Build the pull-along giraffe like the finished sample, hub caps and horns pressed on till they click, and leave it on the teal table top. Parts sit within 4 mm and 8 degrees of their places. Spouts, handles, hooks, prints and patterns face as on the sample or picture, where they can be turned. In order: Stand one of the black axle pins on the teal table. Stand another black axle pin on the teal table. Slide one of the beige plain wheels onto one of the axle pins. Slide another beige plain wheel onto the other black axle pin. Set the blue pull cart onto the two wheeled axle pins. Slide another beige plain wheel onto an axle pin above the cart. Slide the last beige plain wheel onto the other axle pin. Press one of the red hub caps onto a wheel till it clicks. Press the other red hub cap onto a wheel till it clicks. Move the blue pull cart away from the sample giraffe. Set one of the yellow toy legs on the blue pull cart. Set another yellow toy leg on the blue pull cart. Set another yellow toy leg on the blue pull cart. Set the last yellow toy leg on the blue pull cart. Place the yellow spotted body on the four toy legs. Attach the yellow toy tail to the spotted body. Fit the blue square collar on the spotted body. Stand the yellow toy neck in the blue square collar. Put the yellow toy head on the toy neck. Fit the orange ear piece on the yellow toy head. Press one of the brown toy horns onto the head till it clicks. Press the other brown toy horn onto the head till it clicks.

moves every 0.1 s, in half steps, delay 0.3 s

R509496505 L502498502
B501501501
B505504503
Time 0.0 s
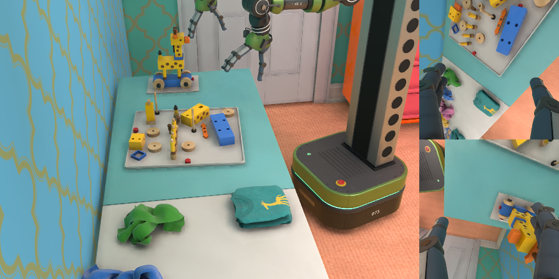C534 R487689724500600500410500457126t500425646i512574647m488574647e543602755 L519688626457588480579548537126t500575645i512426647m488426647e608632668

B510507506
B515511509
B520515512
B524519515
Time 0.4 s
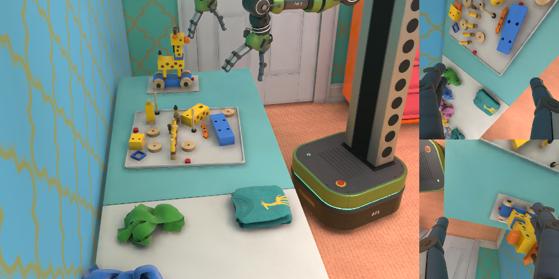C534 R486689721500600500410500457126t500425646i512574647m488574647e541601751 L519688623457588479579548538126t500575645i512426647m488426647e607632665

B528522517
B532525520
B536528522
B539530524
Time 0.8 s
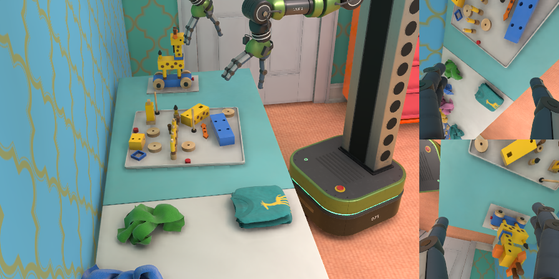C534 R482689702500600500412500453126t500425646i512574647m488574647e536601735 L519689606458588477578548541126t500575645i512426647m488426647e605632652

R506496501 B541532526
B544535528
B546537529
B548538530
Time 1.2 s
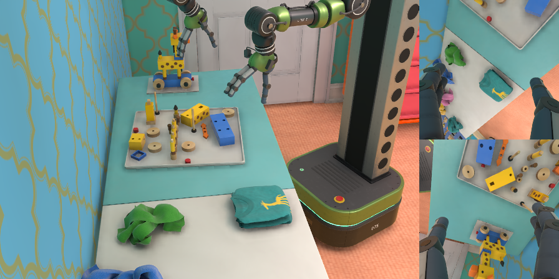C534 R476689665500600500416500446126t500425646i512574647m488574647e528601707 L521688573460588474574548548126t500575645i512426647m488426647e604632629

B549538531
B549539531
B549540531
B550540531
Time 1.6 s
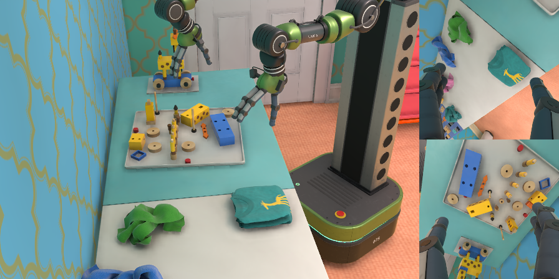C534 R474689629500600501421500439126t500425646i512574647m488574647e521601671 L526688541462588471570548554126t500575645i512426647m488426647e604632601

B549538531
B548537530
B546536529
B544535527
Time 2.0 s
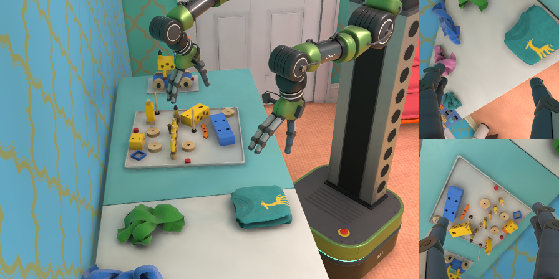C534 R475689587500600501427500432126t500425646i512574647m488574647e518601633 L535689504465588468564548560126t500575645i512426647m488426647e607632571

B541533526
B539531524
B536528522
B532525520
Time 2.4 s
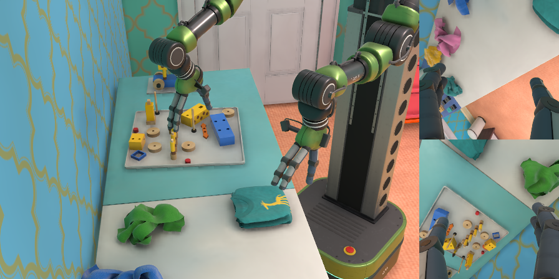C534 R478689550500600501433501426126t500425646i512574647m488574647e518601600 L546689472468588465559548565126t500575645i512426647m488426647e612632545

B527521518
B523518515
B519515512
B515511509
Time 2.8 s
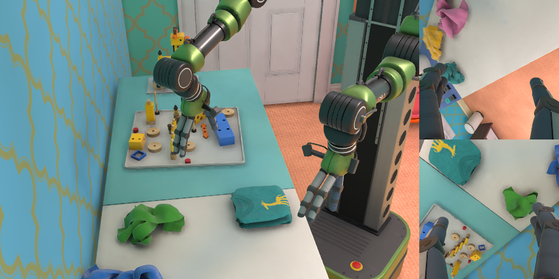C534 R484689522500600501438501422126t500425646i512574647m488574647e520601575 L556689449470588463555548569126t500575645i512426647m488426647e617632527

B510507506
B505504503
hold
hold
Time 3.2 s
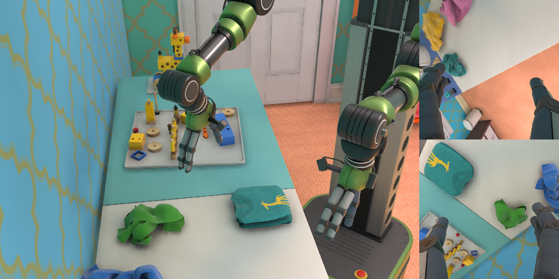C534 R487689510500600501440501420126t500425646i512574647m488574647e522601563 L561689439471588462553548570126t500575645i512426647m488426647e620632518

hold
hold
hold
hold
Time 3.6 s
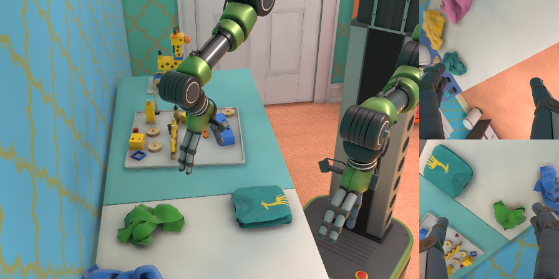C534 R487689510500600500440500420126t500425646i512574647m488574647e522601563 L561688439471588462553548570126t500575645i512426647m488426647e620632517

hold
hold
hold
R502496512t500501500i500499500m500499500 L503496506
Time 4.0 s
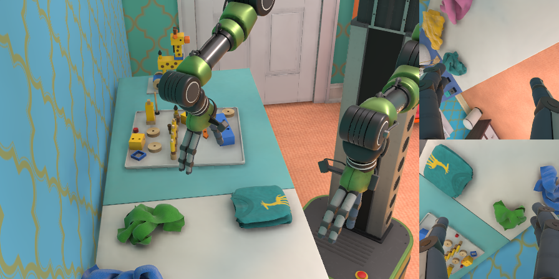C534 R487689510500600501440500420126t500425646i512574647m488574647e522601563 L561689438471588462553548570126t500575645i512426647m488426647e620632517

R483504521496496501500t500509500i500491500m500491500e494520515 L510496513495500505500
R458514533490492501500t500512500i500488500m500488500e486538530 L518496526489500508500
R431524551484488502500t500511499i500489499m500489499 L533490546482500513500
R413530568482484505500t500510499i500490499m500490499 L546478562476500518500
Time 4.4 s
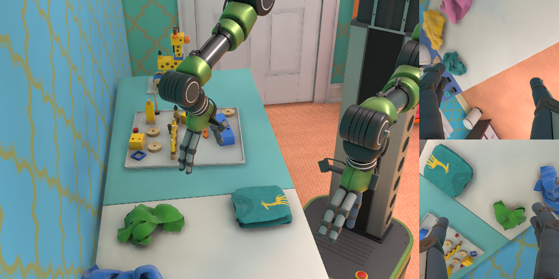C534 R486689510500600500441500420125t500428646i512570647m488570647e521601563 L561688439471587461552549570126t500575645i512426647m488426647e621633518

R406532585481482505500t500511500i500489500m500489500 L556466579475500520500
R407530595483480507500t500512500i500488500m500488500 L563456586475500520500
R412528604485480508500t500512500i500488500m500488500 L563450582478500517500
R419526607487478508500t500512500i500488500m500488500 L558450574480500513500
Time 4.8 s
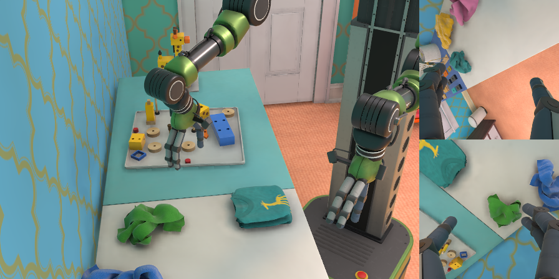C534 R472694520499600490448491415096t500443645i512556646m488556646e518613574 L568685448463579451547561563126t500575645i512426647m488426647e632646533

R428524614489478510500t500512500i500488500m500488500 L545458558485500510500
R435520619491478509500t500512500i500488500m500488500 L533468544489500508500
R446516625495480509500t500512500i500488500m500488500 L520480525
R455512630497480509500t500512500i500488500m500488500
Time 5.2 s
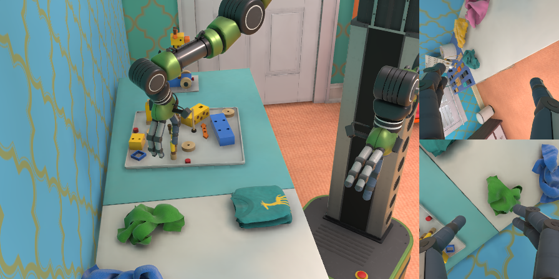C534 R457699538497598481460481410066t500458645i512541647m488541647e516624588 L578677461456569442541573555126t500575645i512426647m488426647e644654549

R467510632499480508500t500512500i500488500m500488500
R476508635501480508500t500506500i500496500m500496500
R486504636503482508500t500507498i500494499m500494499
R494500638505482505500t500503500i500497500m500497500
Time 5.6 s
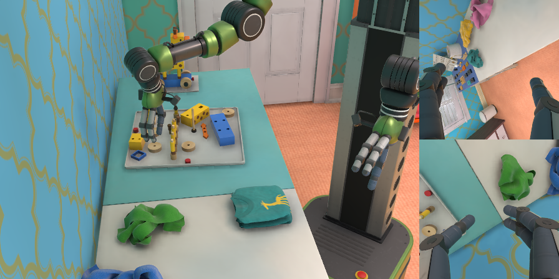C534 R448702560495597478472477407037t500473646i512527647m488527647e519635602 L580674464455566440540575553126t500575645i512426647m488426647e647655553

R505496639507482505500t500504500i500495500m500495500
R512494638509484505500t500503500i500497500m500497500
R522490634510484502500t500513495i500489497m500489497
R528488633512484502500t500503499i500497499m500497499
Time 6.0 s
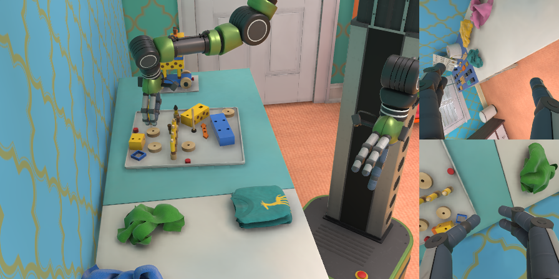C534 R446702587494598479485479403025t500479645i512521646m488521646e525643614 L580674464455566440540575553126t500575645i512426647m488426647e647655553

R536486630512486500500t500508497i500493498m500493498
R544484629514486500500t500494503i500504502m500504502
R551480626514488498500
R557476623516488498500
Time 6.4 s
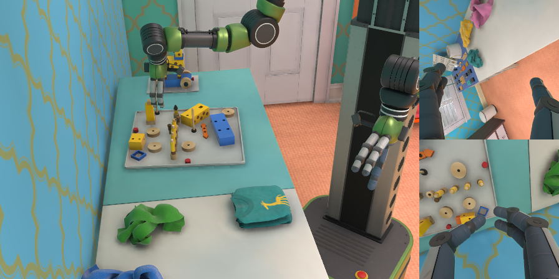C534 R450701610495599485494485401010t500487642i512514645m488514645e534649624 L580674464455566440540575553126t500575645i512426647m488426647e647655553

R562474618516490496500t500497501
R567472611516490496500
R565474595513492494500
R556478577513494494500
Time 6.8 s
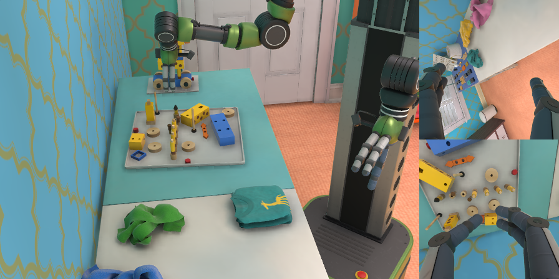C534 R459697629497600492501492400021t500480645i512519647m488519647e545653630 L580674464455566440540575553126t500575645i512426647m488426647e647655552

R535486547510496497500
R517492522
hold
hold
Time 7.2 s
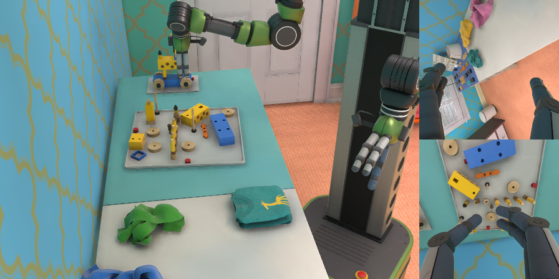C534 R468694644500600499504499400022t500480645i512519647m488519647e553655633 L580674464455566440540575553126t500575645i512426647m488426647e647655552

hold
hold
hold
R504498501 L504498501
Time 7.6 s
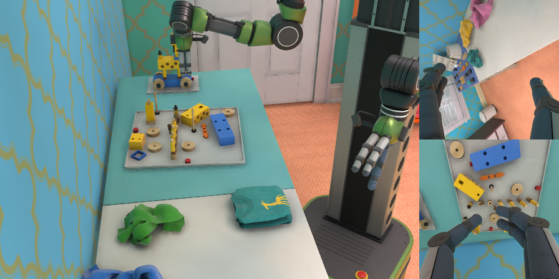C534 R469693644500600500505500400022t500480645i512519647m488519647e554655633 L580674464455566440540575553126t500575645i512426647m488426647e647655552

L504498501
R504498501
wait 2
R502502502 L504504501
R502514502e500516500 L504514501e500516502
R502530502e498534500 L502532502e500534500
R502548500e500548500 L502550502e500548500
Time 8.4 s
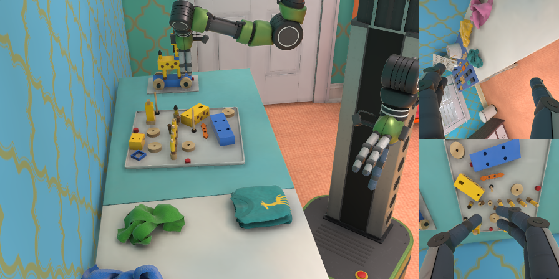C534 R469693644500600500505500400022t500480645i512519647m488519647e554655633 L580674464455566440540575553126t500575645i512426647m488426647e647655553

R502560500e502552500 L502562502e503552504
R502558500e502552500 L502558502e503552504
R502556502e500552500 L502554502e500552502
R504550501e500552500 L502548500e500552500
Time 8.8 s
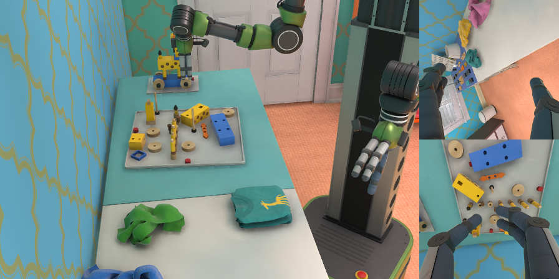C534 R469701645500600500505500400022t500480645i512519647m488519647e554662633 L580682464455566440540575553126t500575645i512426647m488426647e647662553

R504550501e500552500 L502550500e500552500
R502548500e498552500 L502548500e500552498
R502542500e496552501 L502542502e498552498
R502526500e496540499 L502526502e497540496
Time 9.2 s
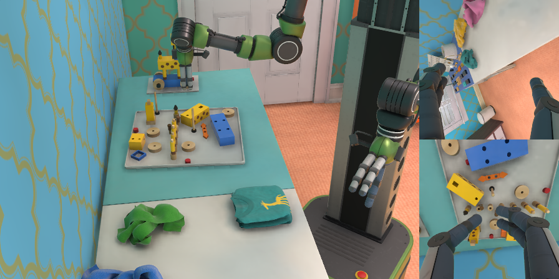C534 R469711645500600500505500400022t500480645i512519647m488519647e554671633 L580692464455566440540575553126t500575645i512426647m488426647e647671553

hold
L502502500
hold
R502500502
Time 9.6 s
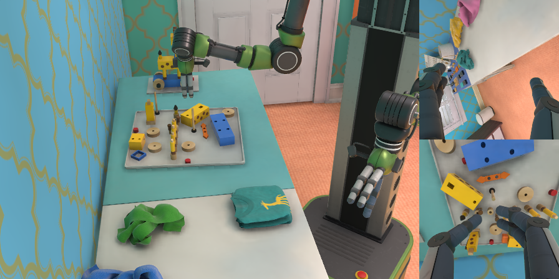C534 R469716644500600500505500400022t500480645i512519647m488519647e554678633 L580697464455566440540575553126t500575645i512426647m488426647e647678553

hold
hold
R504510499
R507526495
R513540490498502500500
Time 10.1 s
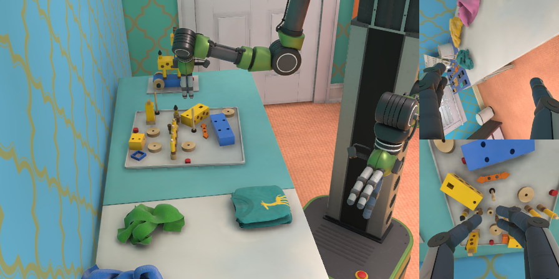C534 R469716644500600500505500400022t500480645i512519647m488519647e554678633 L580697464455566440540575553126t500575645i512426647m488426647e647678553

R514546488
R513544490
R507538495
R504536499
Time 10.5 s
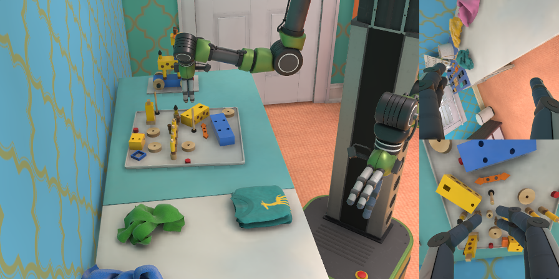C534 R470722643500600500504500400022t500480645i512519647m488519647e556679633 L580697464455566440540575553126t500575645i512426647m488426647e647678553

R502538502t500501500i500499500m500499500
R502536502t500505500i500495500m500495500
R502526502
R502514500t500505500i500495500m500495500
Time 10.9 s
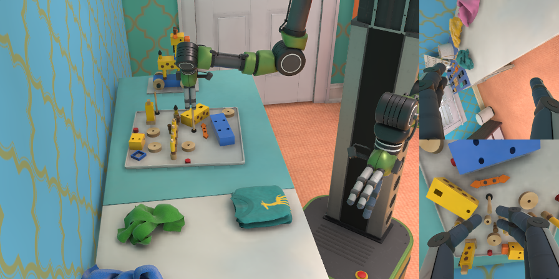C534 R471729642500600500504500400022t500480645i512519647m488519647e557679633 L580697464455566440540575553126t500575645i512426647m488426647e647678553

R502506500t500505500i500494500m500494500
Rt500505500i500495500m500495500
Rt500505500i500494500m500494500
Rt500505500i500494500m500494500
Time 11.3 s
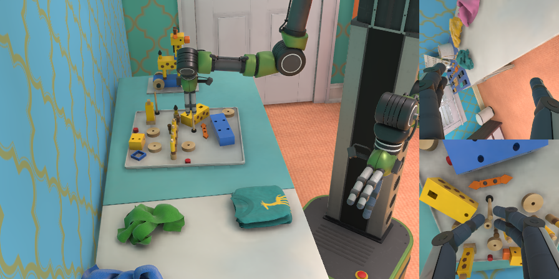C534 R471733642500600500504500400009t500486646i512513647m488513647e558679633 L580697464455566440540575553126t500575645i512426647m488426647e647678553

Rt500503500i500497500m500494500
Rt500503498i500497498m500498498
hold
Rt500505498i500494498m500498499
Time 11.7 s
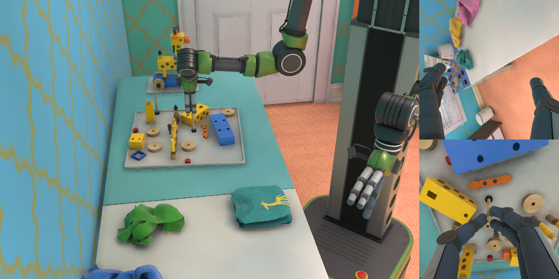C534 R471733642500600500504500400000t500490646i512509648m488506647e558679633 L580697464455566440540575553126t500575645i512426647m488426647e647678553

hold
R502488502
R502470502
R502450502
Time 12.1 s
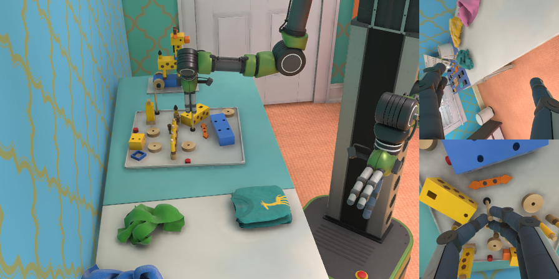C534 R471733642500600500504500400000t500492645i512509647m488504646e558679633 L580697464455566440540575553126t500575645i512426647m488426647e647678553

R502434502
R503436510
R507446521
R515462546500502500500
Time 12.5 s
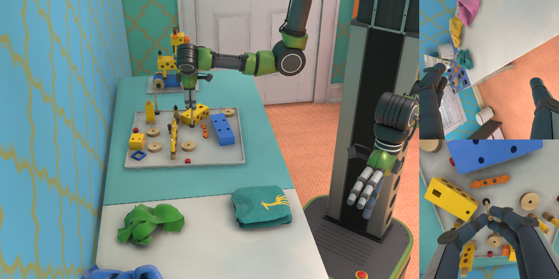C534 R471724642500600499504499400000t500492645i512509648m488503646e557679633 L580697464455566440540575553126t500575645i512426647m488426647e647678553

R524472577500504500500
R530482607500506500500
R535488624500506500500
R538494632502506500500
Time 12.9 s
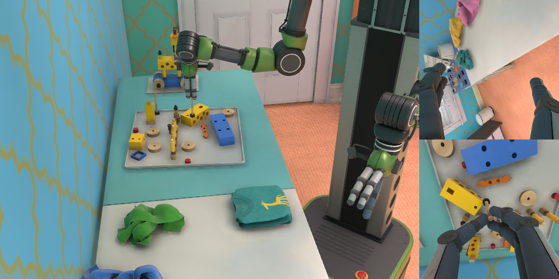C534 R473718649500600499503499400000t500492645i512509648m488503646e558679634 L580697464455566440540575553126t500575645i512426647m488426647e647678553

R538498634502506500500
R538504634502506500500
R538508634502506500500
R538514634502506500500
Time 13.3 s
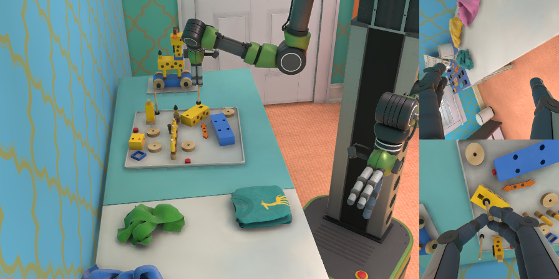C534 R479717671500600499499499400000t500492645i512509648m488503646e561679636 L580697464455566440540575553126t500575645i512426647m488426647e647678553

R538518634502508502500t500503499i500493497
R538524632502508502500
R535530626
R530538609502506500500
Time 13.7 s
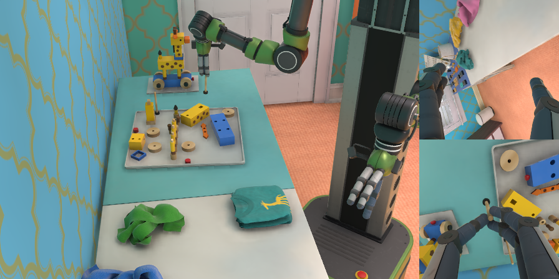C534 R485719695500600499495499400000t500492645i512509648m488503646e560679639 L580697464455566440540575553126t500575645i512426647m488426647e647678553

R525542587
R517544558
R511540533
R506532515
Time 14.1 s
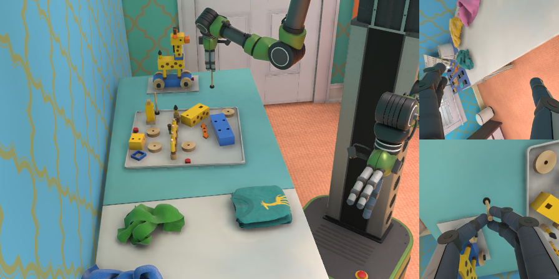C534 R490725714500600499492499400000t500492645i512509647m488503646e557678645 L580697464455566440540575553126t500575645i512426647m488426647e647678552

R505522505
R502512502
hold
hold
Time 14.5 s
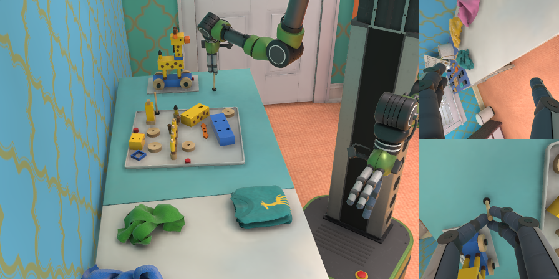C534 R492732719500600500491500400000t500492645i512509647m488503646e556678646 L580697464455566440540575553126t500575645i512426647m488426647e647678552

hold
R501500506494502499500
R499502510490502498500
R496502515487500494500
R496502513487500494500
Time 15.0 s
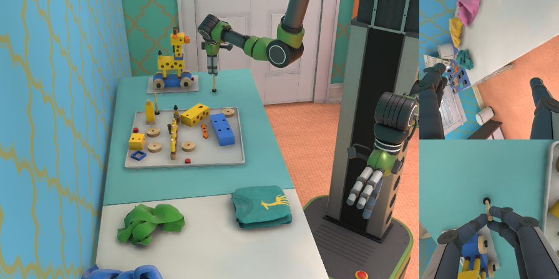C534 R492732719500600500491500400000t500492645i512509647m488503646e556678646 L580697464455566440540575553126t500575645i512426647m488426647e647678552

R498504510
R501504504494500499500
R504506501
R502504500
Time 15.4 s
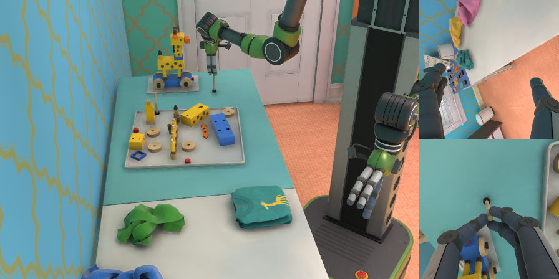C534 R491733721503600492491492401000t500492645i512509647m488503646e552677651 L580697464455566440540575553126t500575645i512426647m488426647e647678552

R502504502
hold
hold
hold
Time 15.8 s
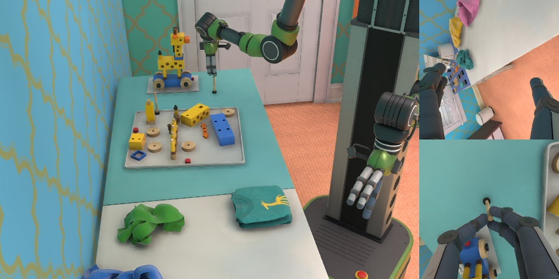C534 R491734721504599491491491401000t500492645i512508647m488503646e551676651 L580697464455566440540575553126t500575645i512426647m488426647e647678552

R502498500t500502499i500495498
Rt500501500i500498500
Rt500499500i500501500m500501500
R502496500t500498500i500502500m500503500
R504484499t500496500i500503499m500504500
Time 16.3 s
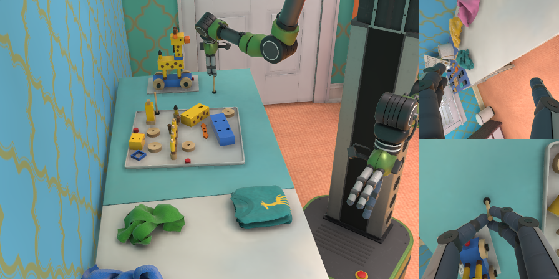C534 R491734721504599491491491401000t500491645i512509648m488503646e551676651 L580697464455566440540575553126t500575645i512426647m488426647e647678552

R502470500t500496500i500504500m500505500
R500456500t500490500i500510500m500513501
R495450495t500492500i500508500
R477448483502500500500i500505499
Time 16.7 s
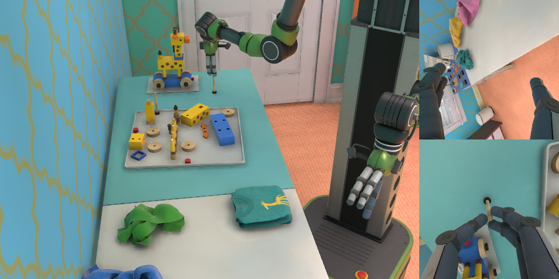C534 R491731721504599491491491401006t500487646i512513647m488508646e551676651 L580697464455566440540575553126t500575645i512426647m488426647e647678552

R457452466m500504500
R431458448502500502500
R413464434505500503500
R402474424
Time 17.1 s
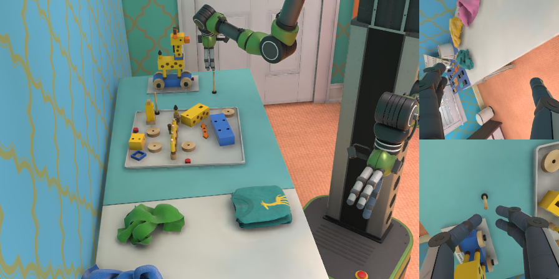C534 R487724718504600491491492401021t500480646i512519647m488518647e550676651 L580697464455566440540575553126t500575645i512426647m488426647e647678552

R397480420504500501500
R397486420504500501500
R395488421505500503500
R395492421505500503500
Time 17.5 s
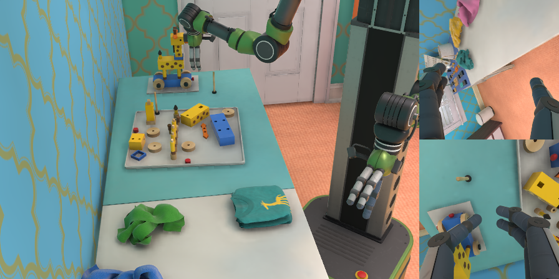C534 R470719706503600494491494401022t500480646i512519647m488519646e542674650 L580697464455566440540575553126t500575645i512426647m488426647e647678552

R395496419505500503500
R397502420
R402508424503500504500
R413514434503500504500
